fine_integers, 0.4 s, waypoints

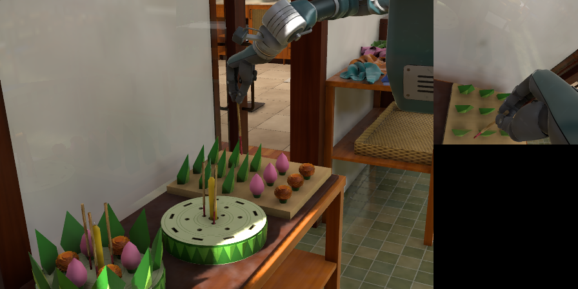R 499 -142 280, 13 1 -99, 90 -41 12, 0, tips 16 42 123, 16 59 126, 5 53 124, -9 40 66, -21 39 59. Base. Camera -67 937 601, 47 -81 -34, -87 -49 -4
49923,-14202,27982,25827,16692,1868,0,1605,4226,12344,1624,5862,12569,470,5268,12361,-945,4010,6618,-2095,3943,5935,0,0,0

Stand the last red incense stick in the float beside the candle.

46419,-300,27549,25375,17518,1783,0,1589,4484,12205,1593,5725,12562,494,5160,12303,-991,4030,6597,-2134,3905,5947,-1,0,-2
